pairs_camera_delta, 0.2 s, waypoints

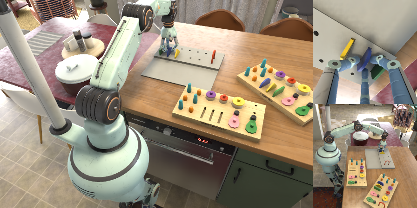R 76 -335 1287, 6 68 73, -91 -26 32, 29, tips 0 -23 146, 19 11 147, -20 12 146. Base. Camera 1690, -6 -68 -73

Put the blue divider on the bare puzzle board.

position x=+0 y=+0 z=+0 grip=-10 thumb thumb_x=+0 thumb_y=+5 thumb_z=+0 index index_x=-4 index_y=-2 index_z=+0 middle middle_x=+4 middle_y=-2 middle_z=+0 | base forward=+0 left=+0 turn_left=+0.0
